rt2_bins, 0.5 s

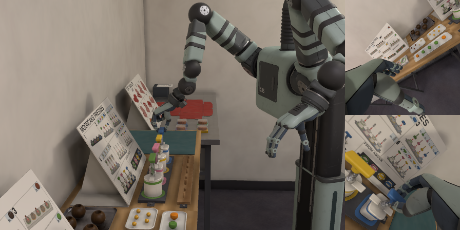R 465 -220 132, 3 0 -100, 92 -40 3, 14, tips 12 25 104, 19 51 105, 5 52 105, -9 36 47. L 305 472 273, 0 0 -100, -100 0 0, 81, tips 13 10 103, 18 -89 104, 3 -89 105, -11 -90 102. Base. Camera 805 1329 625, -23 -94 -26, -97 25 -2

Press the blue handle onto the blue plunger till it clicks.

0 129 128 131 128 128 128 255 128 128 128 128 128 128 128 126 127 128 128 128 129 128 128 128 128 128 0 128 128 128 128 128 128 128 128 128 128 128 128 128 128 128
